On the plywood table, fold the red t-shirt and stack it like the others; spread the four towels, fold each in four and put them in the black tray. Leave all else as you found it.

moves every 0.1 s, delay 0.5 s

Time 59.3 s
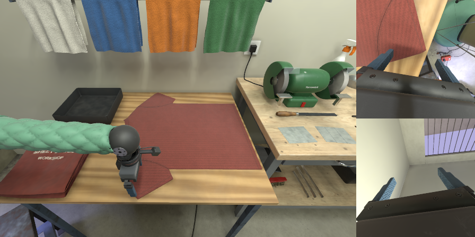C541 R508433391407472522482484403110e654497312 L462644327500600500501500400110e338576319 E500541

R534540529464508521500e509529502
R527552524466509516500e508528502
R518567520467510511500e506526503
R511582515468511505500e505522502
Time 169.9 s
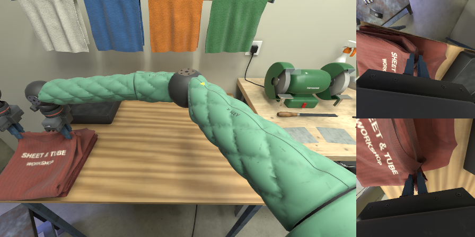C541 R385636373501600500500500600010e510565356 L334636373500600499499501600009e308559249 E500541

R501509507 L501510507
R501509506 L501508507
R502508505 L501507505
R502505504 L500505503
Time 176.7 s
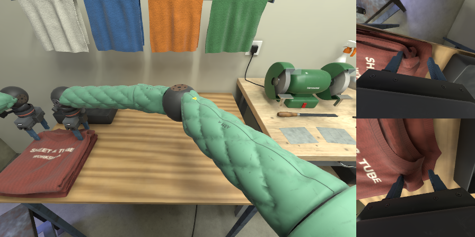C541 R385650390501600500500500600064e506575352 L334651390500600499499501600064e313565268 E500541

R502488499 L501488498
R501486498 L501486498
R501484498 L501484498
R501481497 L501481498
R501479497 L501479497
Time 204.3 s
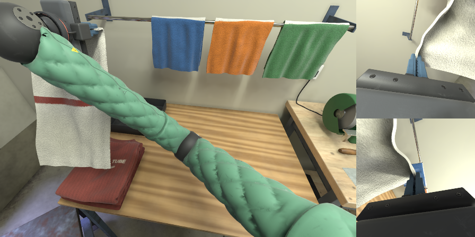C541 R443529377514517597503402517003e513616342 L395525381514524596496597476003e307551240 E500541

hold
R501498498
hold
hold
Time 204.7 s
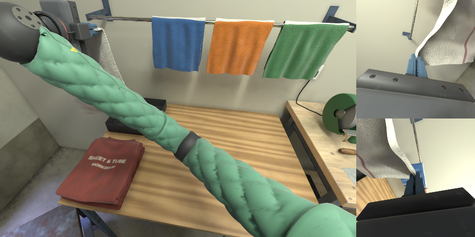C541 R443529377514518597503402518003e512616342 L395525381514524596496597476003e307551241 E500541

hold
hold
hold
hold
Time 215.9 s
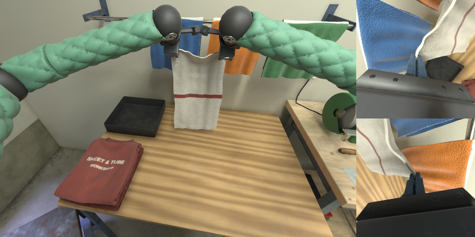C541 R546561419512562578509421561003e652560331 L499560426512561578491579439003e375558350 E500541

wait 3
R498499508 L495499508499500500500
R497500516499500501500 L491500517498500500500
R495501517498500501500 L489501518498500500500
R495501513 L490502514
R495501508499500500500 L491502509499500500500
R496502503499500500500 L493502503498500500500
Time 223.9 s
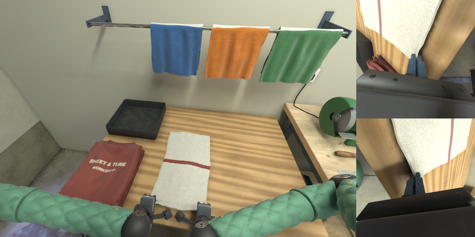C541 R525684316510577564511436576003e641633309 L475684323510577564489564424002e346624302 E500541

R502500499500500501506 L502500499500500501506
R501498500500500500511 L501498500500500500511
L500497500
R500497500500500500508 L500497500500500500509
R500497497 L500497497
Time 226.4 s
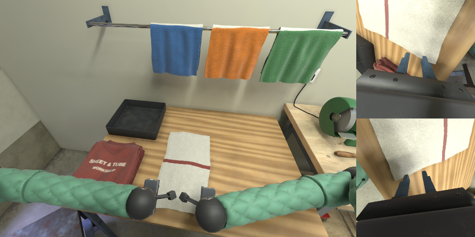C541 R529672328507586550513449585034e650621311 L479672336507586551487551415036e350616313 E500541

R508499545492500501503e503483508 L507498545492500501500
R507499547492500502500e500484510 L508498547492500501500
R508498548492500502500 L508498548492500501503
R508498548492500501500 L508498548492500501500
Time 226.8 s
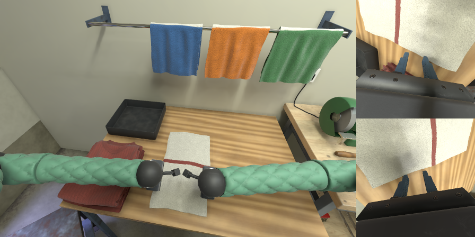C541 R532671345506591542514458590038e653611314 L482671353505591542486542410039e354611320 E500541

R507498545493500501504 L507498546492500501500
R506498543493500501500 L506498543493500501500e522492520
R507498540492500501500 L506498540493500501500
R506499537493500501500 L506500537493500501500
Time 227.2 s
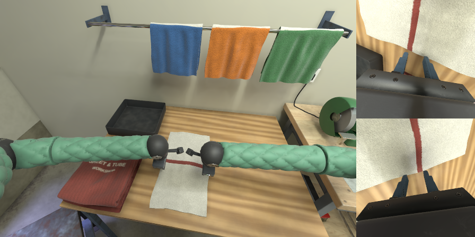C541 R535671363504595531514468594041e654604317 L485671371504595531486532406042e361606329 E500541

R505501536495500501500 L506501535494500500500
R505502536495500501500 L506503535495500500500
R506504534495500501500e483499516 L505504535495500501500
R505506532495500501500 L505506533495500501500
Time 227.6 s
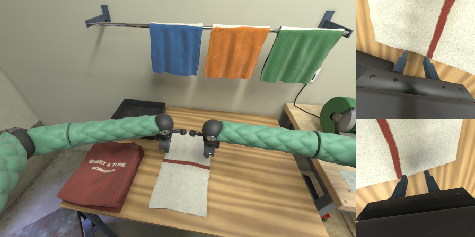C541 R538671383503598519515480597045e650601322 L488671390502598520485520403042e370603337 E500541

R505507529495500501500 L504507529495500501500
R503507522495500500500 L503508521495500501500
R502508515495500500500 L502507515496500501500
R501508509 L501508509498500500500e518502507
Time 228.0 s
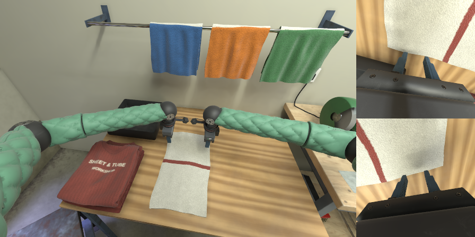C541 R541673399501599510515490598045e645600327 L491673406502600510485510402042e380603343 E500541

R500508505 L500508505
R500509503 L500509503
R500511503500500500500 L500511503
R500512502 L500512502
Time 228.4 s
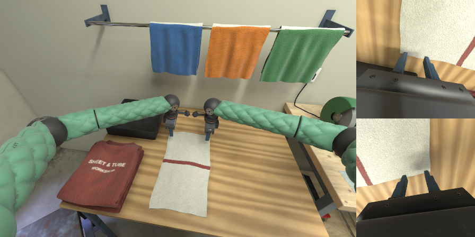C542 R543677411500600501515499599045e639601330 L493677418500600500485500401042e389603346 E500541

R499511501 L500511501
R499506500 L499506500500500500500
hold
hold
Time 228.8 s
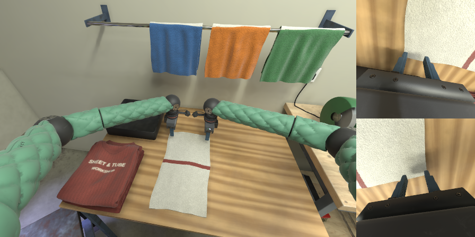C541 R543682413500600500515500599045e638603331 L493682421500600500485500401042e391604347 E500541

hold
hold
hold
hold
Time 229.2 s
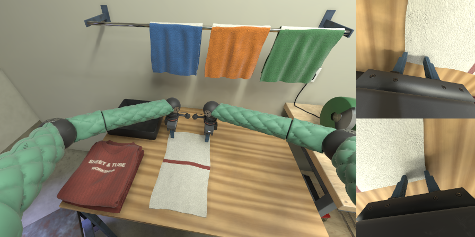C542 R543685414500600500515500599045e637604331 L493685421500600500485500401042e392606347 E500541

R498498499 L498499499
hold
L499498499
hold
hold
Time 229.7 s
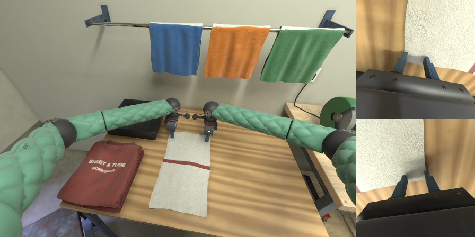C542 R543685414500600500515500599045e637604331 L493685421500600500485500401042e392606347 E500541

R499500499 L499500499
R499503499 L498503499
R499505498 L498505499
R499504498 L499504499
R499503499 L499503499
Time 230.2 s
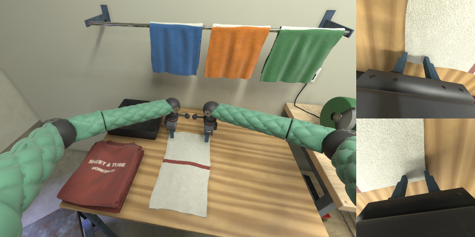C542 R543685414500600500515500599045e637604331 L493685421500600500485500401042e392606347 E500541

R499502499 L499502499
R499502499 L499502499
hold
L499502499
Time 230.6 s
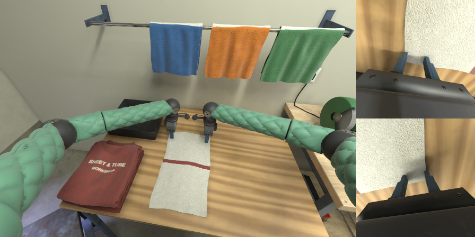C542 R543687414500600500515500599045e636606331 L492687421500600500485500401042e393607347 E500541

hold
R499501499
hold
hold
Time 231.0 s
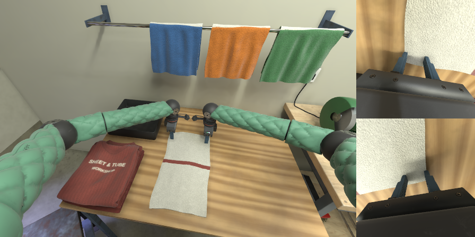C541 R543688414500600500515500599045e636606332 L492688422500600500485500401042e393607347 E500541

R499501498500500500490 L499502498500500500493
R499501496500500500490 L499501496
R499501494500500500490 L499501494500500500490
R498501493500500500490 L498502493500500500494
R498501494500500500490 L498501493500500500490
R499501494 L498501494
R499501495500500500490 L498502495500500500495
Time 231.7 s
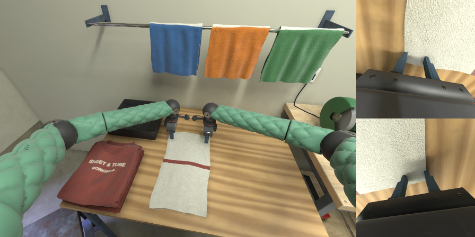C541 R543688414500600500515500599043e636606331 L492688422500600500485500401035e393607347 E500541

R499501495 L499501495
R499501496500500500497 L499502495500500500493
R499501495 L499502495
R499502496500500499494 L499501496500500500497
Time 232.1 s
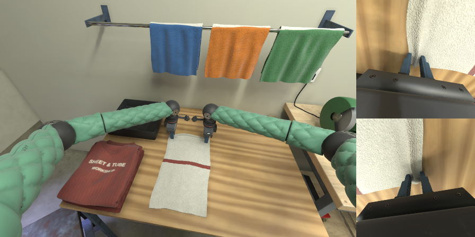C541 R543688412500600500515500599024e637606331 L492688420500600500485500401022e391608346 E500541

R499502496500500499494 L499501496
L499502497
R500501497500500500500 L499502497
L499501497
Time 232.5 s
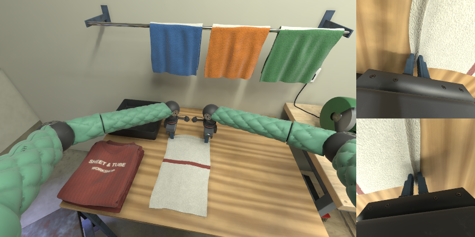C541 R542688410499600500515500599012e637606330 L492688418500600500485500401010e390608346 E500541

R500502498500500500490
hold
hold
L499502498
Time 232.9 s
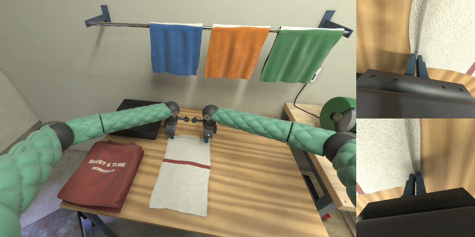C541 R542688410500600500515500599005e638606330 L492688418500600500485500401006e390608345 E500541

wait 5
R500501498
L499501498
hold
R500502499
hold
L499502499
hold
R500501498
hold
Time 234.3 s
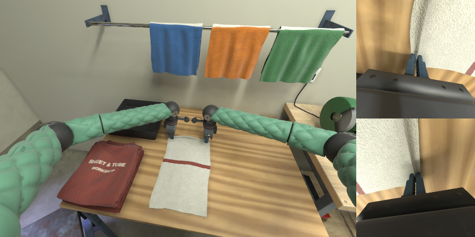C541 R542688410500600500515500599004e638606330 L492688418500600500485500401006e390608345 E500541

R500502499 L499501499
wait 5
L499502499
hold
hold
L499501499
hold
hold
hold
L499502499
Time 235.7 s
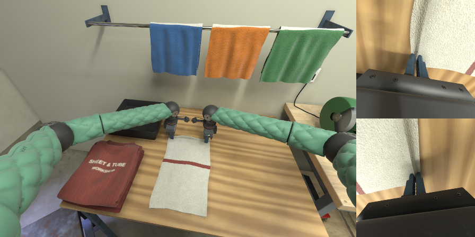C541 R542688410500600500515500599004e638606330 L492688418500600500485500401006e390608346 E500541

hold
R500501499 L499501499
hold
hold
R500502499
hold
hold
R500501499
L499502499
R500502499
hold
L499501499
hold
hold
L499502499
R500501499
L499501499
hold
R500502499
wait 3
R500501499
hold
hold
R500496498501500500500 L499496498501500500500
R499491497502500499500 L499490497502500500500
R499486497502500499500 L499485496502500500500
R499482496502500499500 L498482495502500500500
R500480495503500500500 L498481494502500500500
R499480494503500500500 L498481493502500499500
R498479492503500499500 L498479492503500499500
R497477489503500499500 L497478490504500500500
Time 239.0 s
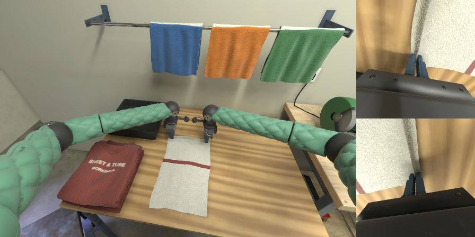C542 R542686409500600502515498599004e639605329 L492685416500600502485502401006e388607345 E500541

R497475486504500499500 L497475486504500500500
R497474483504500499500 L497474482503500499500
R496473480504500499500e506491499 L496473480504500499500e487490497
R496474478504500499500e506490499 L496474478504500500500
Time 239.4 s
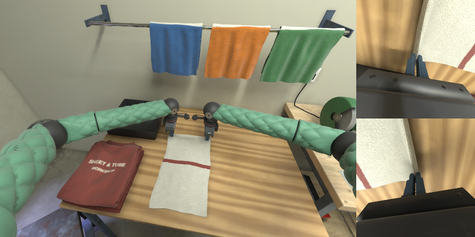C541 R542677406501600506515494599004e642602328 L491676414501600506485506401006e384604344 E500541

R495473476504500499500 L495473476504500500500
R495472474504500499500 L495472474504500499500
R495472471504500499500 L495472471504500499500
R494474469504500500500 L494474469504500499500
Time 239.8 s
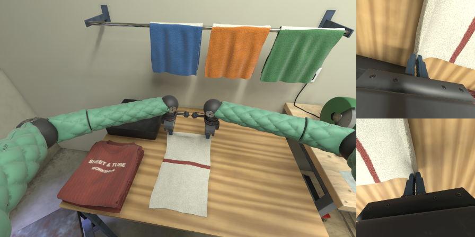C541 R541666400502599512515488598004e647598326 L490666407502599512485512402006e377600342 E500541

R494478467505500499500 L493478466504500499500
R494484466505500499500 L494484466504500500500
R493490465505500499500 L494491465504500500500
R494494464504500499500 L494495465504500499500
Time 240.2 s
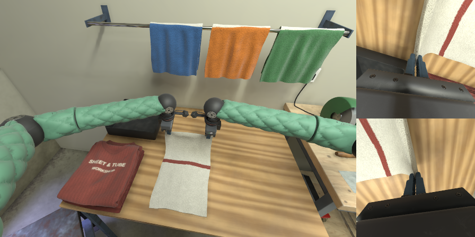C541 R539655389503598518515482597004e651594324 L488654396503598518485518403006e370596340 E500541

R494496465504500499500e501502498 L493497465504500499500e487502490
R494497464505500499500 L494497464505500500500e488501491
R494498464505500499500 L494497464505500500500
R494499464504500499500 L494499464504500499500
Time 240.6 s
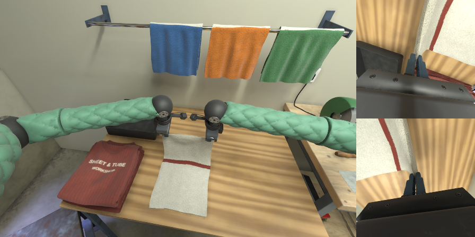C541 R537648376504597524515475596004e654594322 L486648384503597524486524404006e363595335 E500541

R494503466505500499500 L494503466504500499500
R494508466505500499500 L494509466505500500500
R494515467505500499500 L494515467505500500500
R494520467506500499500 L494520467505500499500
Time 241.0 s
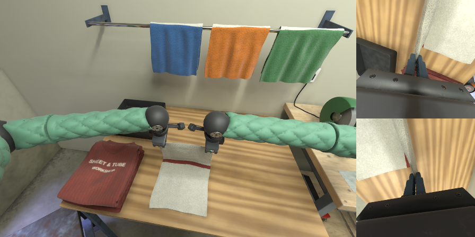C541 R535646361505595531514469594004e655595320 L484646369504595531486531406006e357595331 E500541

R494522470506500499500 L495522470505500499500
R495523472506500499500e493519496 L495523472506500499500
R497522476506500499500 L496521476506500499500
R497520479506500499500 L497520479506500499500e497513488
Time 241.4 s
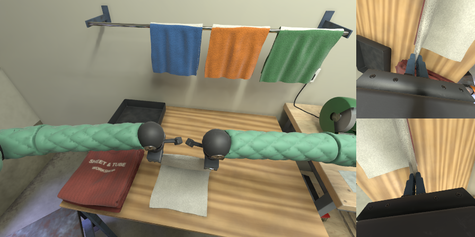C541 R532649347506593537514462592004e654602319 L481649355505593538486538409006e353600325 E500541

R497520481507500499500 L497520481507500500500
R497519483507500499500 L497520483507500500500
R498520485507500499500 L498521485507500499500
R498521487508500499500 L498521487507500499500
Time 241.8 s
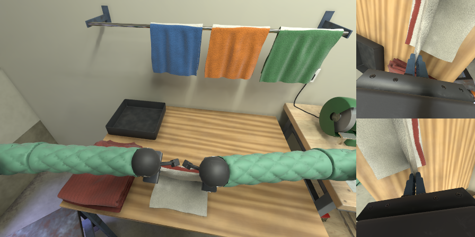C541 R530660334507588546513453587004e651611317 L479660341507589546487547412006e350608318 E500541

R498522489508500499500 L498522489507500499500
R499523490507500499500e494513496 L498523491507500499495
R500524493507500499500e494510497 L499524493507500499500
R500523495507500499500 L500522494507500499500
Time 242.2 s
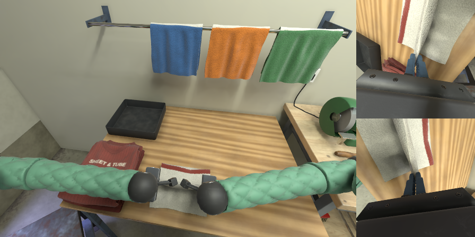C541 R529668327508584554513446583004e648619314 L478668335508584554487554417006e349615313 E500541

R500514496504500499500 L500514496
R500504498
hold
hold
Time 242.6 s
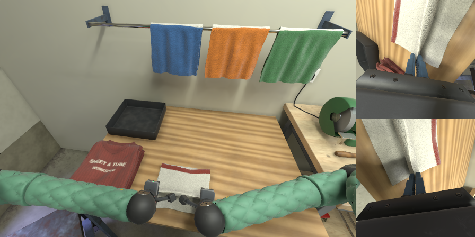C541 R528678323509578562512437577004e645625312 L477678331509578562488563423005e349622307 E500541

hold
hold
R500498499499500500510 L500499500499500500510
R500498500497500501512 L500498500497500500512
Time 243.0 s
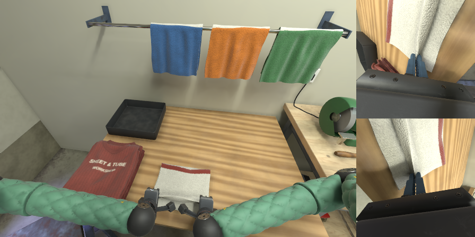C541 R528684323510574566511433574004e644628311 L477684330509575566489566426004e349624305 E500541

R500498500496500501500 L500498500496500500500e500493507
R501498500495500501510 L500499500495500501510
R501499501490500501500 L500499502490500502500
R501499502484500502511 L501499502485500502511
R501499503482500503500 L501500502482500503500
R501500502482500503511e509483504 L501500502482500503511
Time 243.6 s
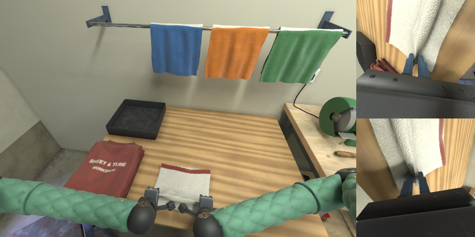C541 R528683323509577564511436576016e645627311 L477683330510577563489564424016e349623306 E500541

R501501501482500503500 L501500502482500503500
R500500501481500503504 L500500501482500503504
R500502500483500502500 L500502500483500502500
R500503500484500502504 L500503499483500502504e506491512
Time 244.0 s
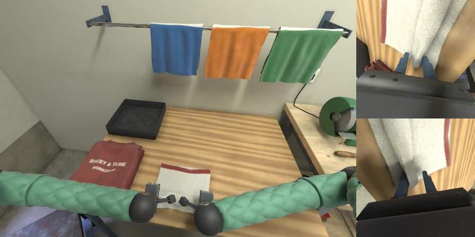C541 R528683324507589546513454588037e648623311 L477684331507589546487546412037e350619311 E500541

R500504499484500503500 L500504499483500502500
R500503498485500503500 L500503499485500502500
R500501496491500501500 L500501496491500502500
R499499493497500500500 L499499492
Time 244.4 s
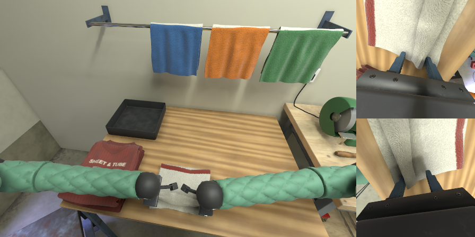C541 R528684324504597524514476596052e651617312 L477684332503597524486525404052e351615315 E500541

R498499488 L498499487
R497499483500500500500 L497499483
R497499479 L497499479
R497499477 L497499478
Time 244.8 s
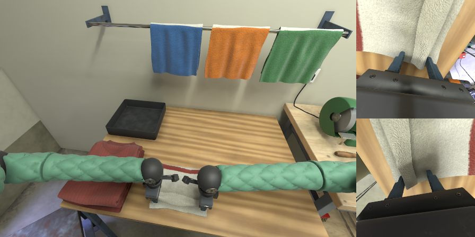C541 R528686324500600501515499599056e652616312 L477686332500600501485501401056e354613319 E500541

R497499477 L497499477
R496499478 L496500478
R496500479e497505500 L497500478
R497499482 L498499482
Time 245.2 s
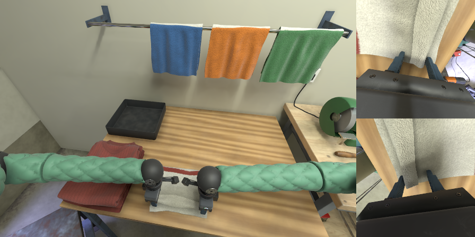C541 R527686317500600500515500599056e652618311 L476686325500600501485501401056e353614317 E500541

R498499486 L498498487
R499499491 L499498490
R500496495 L500496494
R500492498 L500492498
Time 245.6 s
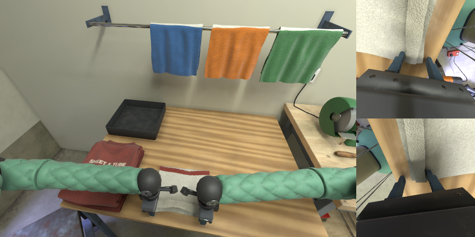C541 R526686309500600500515500599056e650621309 L475686317500600501485501401056e351616314 E500541

R500486500 L500486500
R500481500 L500482500e499490507
R500478500 L500479500
R500478500 L500477501
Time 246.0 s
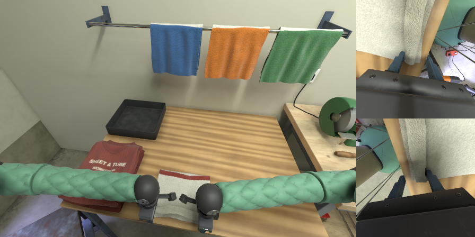C541 R525686304500600500515500599056e650622309 L475686312500600501485501401056e350617312 E500541

R500486499 L500485500
hold
hold
hold
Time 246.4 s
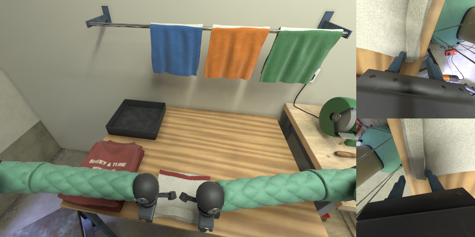C541 R525678305500600500515500599056e650620311 L474679312500600501485501401056e350614314 E500541

hold
hold
R501499499 L501499499
hold
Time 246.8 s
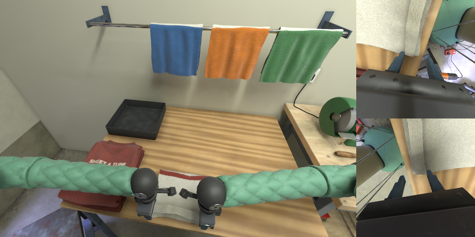C541 R525675304500600500515500599056e650619312 L474675312500600501485501401056e350612315 E500541

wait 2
R498497498500507500500 L504497508500507500506
R496495497500515500503 L507494517500514500511
R495495497500518500500 L509493521500517500500
R495496497500517500504 L509493520500517500506
R495496497500517500500e495508500 L510494520500518500500
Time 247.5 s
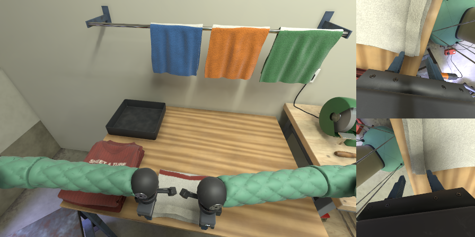C541 R525675305500600500516500599056e650619312 L475675313500600501484500401056e350613315 E500541

R494497497500517500500e494508500 L510495518500517499506
R493498497500518500500 L511496518500517499500
R492498498501517500500 L510497517500517500505
R492498499501517500500 L511498517500518500500
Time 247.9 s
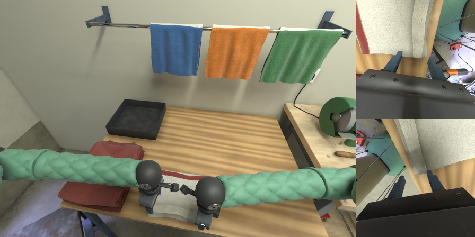C541 R524674304500600500538500593060e648623310 L478673321500600500463500407073e353608322 E500541

R493499499500517500504 L511497516500518500506
R492499499500517500500 L511498515500517500500
R491499499500518500505 L512499514500517500503
R490500499500518500500 L513500513500517500500e515491515
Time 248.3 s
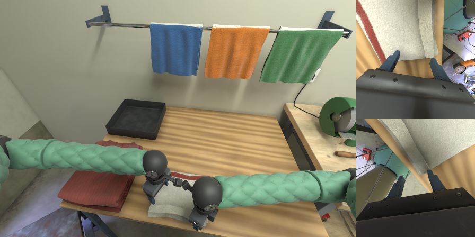C541 R521673303500600500560500580060e645628309 L482672329500600500440500420084e358604328 E500541

R489500500500517500500 L514500513500517500504
R486502501500517500500 L517502514500517500500
R485503501501517500500 L518504514500517500503
R483504501501517500500e483515500 L519505512500517500500
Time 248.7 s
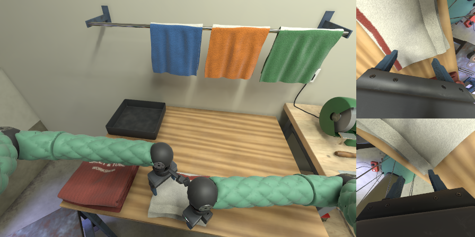C541 R517673303500600500579500561065e641634308 L488672336500600499421500439093e363601334 E500541

R483505501500517500503e482514501 L519506512501517500503
R483507501500517500500e484508506 L519507511501517499500
R483507501500517500504e486502511 L518508510500518499504
R485507502501517500500e487504506 L516508509500518500500
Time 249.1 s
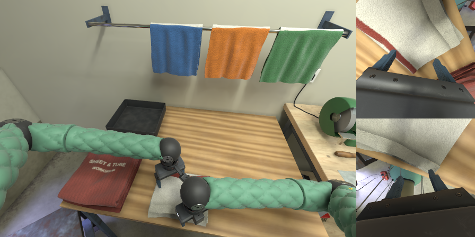C541 R511674304500600500593500536065e634641306 L495673343500600499407499464100e371598340 E500541

R488507500500517500500e489511497 L514508507500517500503
R491507499500517500500e492513491 L510508504500517500500
R494507500500516500500e496512490 L506507502501516500500
R497508499501510500500 L502507500501509500500
